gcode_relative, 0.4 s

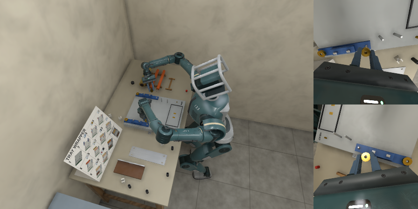R 441 -288 113, -19 48 -85, 97 23 -9, 25. L 474 18 107, 0 -1 -100, -79 61 -1, 24. Base. Camera 333 847 1334, 4 -62 -78, -100 -1 -5

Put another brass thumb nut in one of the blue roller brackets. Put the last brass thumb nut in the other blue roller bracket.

T1 G91 G1 X-31.1 Y26.5 Z-1.7 A7.9 B-2.1 C12.2 S16.3
T2 G91 G1 X0.0 Y0.0 Z0.0 A0.0 B0.0 C0.0 S15.1
